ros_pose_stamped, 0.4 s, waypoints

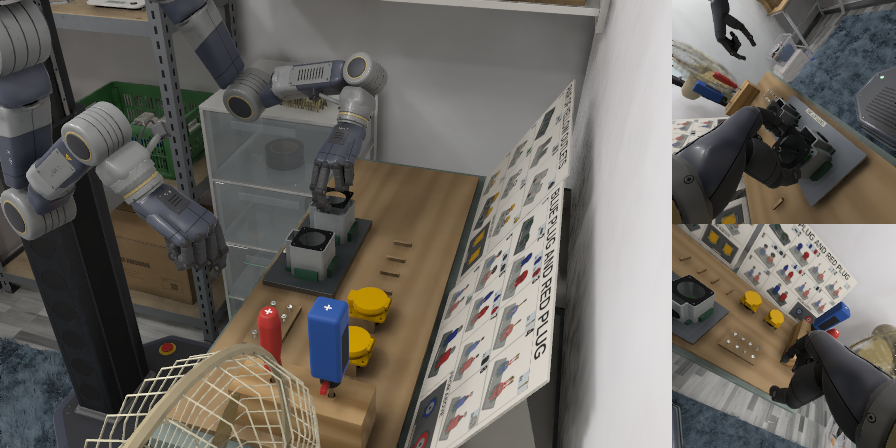R 369 -254 174, 0 0 -100, 100 -1 0, 26, tips 15 18 124, 15 75 125, 6 43 74, -10 41 66, -21 39 60. L 465 95 113, 8 -7 -99, 24 97 -4, 62, tips 15 -9 124, 24 -86 125, 6 -86 125, -10 -40 65, -21 -39 58. Base. Camera 806 -897 743, -27 79 -55, 95 31 -1
right_pose: {position: {x: 0.3694, y: -0.2541, z: 0.1739}, orientation: {x: 0.711, y: 0.704, z: 0.000, w: 0.001}}
right_gripper: {position: 0.0261}
right_thumb: {thumb_x: 0.0149, thumb_y: 0.0181, thumb_z: 0.1245}
right_index: {index_x: 0.0152, index_y: 0.0751, index_z: 0.1251}
right_middle: {middle_x: 0.0062, middle_y: 0.0432, middle_z: 0.0740}
right_ring: {ring_x: -0.0100, ring_y: 0.0406, ring_z: 0.0656}
right_little: {little_x: -0.0214, little_y: 0.0387, little_z: 0.0598}
left_pose: {position: {x: 0.4653, y: 0.0955, z: 0.1134}, orientation: {x: 0.122, y: 0.991, z: -0.028, w: 0.046}}
left_gripper: {position: 0.0615}
left_thumb: {thumb_x: 0.0153, thumb_y: -0.0093, thumb_z: 0.1240}
left_index: {index_x: 0.0239, index_y: -0.0861, index_z: 0.1253}
left_middle: {middle_x: 0.0063, middle_y: -0.0856, middle_z: 0.1251}
left_ring: {ring_x: -0.0096, ring_y: -0.0400, ring_z: 0.0648}
left_little: {little_x: -0.0210, little_y: -0.0390, little_z: 0.0584}
base: {forward: 0.0000, left: 0.0000, turn_left: 0.000}

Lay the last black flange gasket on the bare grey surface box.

right_pose: {position: {x: 0.3693, y: -0.2540, z: 0.1739}, orientation: {x: 0.711, y: 0.704, z: 0.000, w: 0.001}}
right_gripper: {position: 0.0262}
right_thumb: {thumb_x: 0.0147, thumb_y: 0.0179, thumb_z: 0.1245}
right_index: {index_x: 0.0151, index_y: 0.0750, index_z: 0.1251}
right_middle: {middle_x: 0.0061, middle_y: 0.0432, middle_z: 0.0742}
right_ring: {ring_x: -0.0100, ring_y: 0.0406, ring_z: 0.0657}
right_little: {little_x: -0.0212, little_y: 0.0386, little_z: 0.0598}
left_pose: {position: {x: 0.4662, y: 0.0962, z: 0.1004}, orientation: {x: 0.118, y: 0.991, z: -0.027, w: 0.050}}
left_gripper: {position: 0.0593}
left_thumb: {thumb_x: 0.0158, thumb_y: -0.0103, thumb_z: 0.1241}
left_index: {index_x: 0.0238, index_y: -0.0847, index_z: 0.1253}
left_middle: {middle_x: 0.0063, middle_y: -0.0862, middle_z: 0.1251}
left_ring: {ring_x: -0.0098, ring_y: -0.0402, ring_z: 0.0650}
left_little: {little_x: -0.0207, little_y: -0.0390, little_z: 0.0583}
base: {forward: 0.0001, left: 0.0000, turn_left: 0.000}
